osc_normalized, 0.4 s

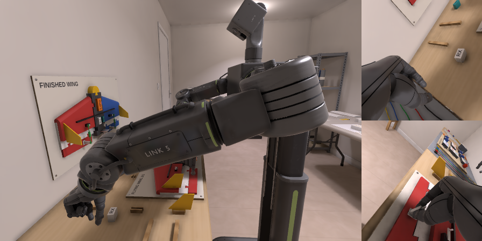R 298 71 46, -2 5 -100, 4 100 5, 0, tips 13 32 105, 13 46 106, 5 37 55, -8 35 49, -18 34 44. L 522 442 120, 0 0 -100, -91 42 0, 6, tips 13 -26 105, 13 -52 105, 6 -37 62, -8 -34 55, -18 -32 50. Base. Camera 286 770 426, 8 -97 -23, -100 -8 -3

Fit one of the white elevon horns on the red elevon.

[-0.002, -0.002, -0.004, 0.000, 0.000, 0.000, 1.00, -0.003, -0.007, 0.000, 0.000, 0.000, 0.000, 0.000, 0.000, 0.000, 0.000, 0.000, 0.000, 0.000, 0.000, 0.000, 0.000, 0.000, 0.000, 0.000, 0.000, 0.000, 0.85, 0.000, 0.000, 0.000, 0.000, 0.000, 0.000, 0.000, 0.000, 0.000, 0.000, 0.000, 0.000, 0.000, 0.000, 0.000, 0.000, 0.000, 0.000]
